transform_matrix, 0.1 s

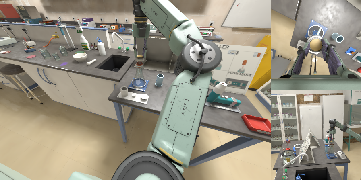R 761 164 240, 2 0 -100, 43 -90 0, 38. Base. Camera 235 25 447, 70 22 -68, 30 -95 0
matrix: 0.902 0.432 0.017 0.761 0.432 -0.902 0.004 0.164 0.017 0.004 -1.000 0.240; gripper: 0.038
base: 0.000 0.000 0.000

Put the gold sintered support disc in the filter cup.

matrix: 0.902 0.432 0.017 0.761 0.432 -0.902 0.004 0.163 0.017 0.004 -1.000 0.241; gripper: 0.032
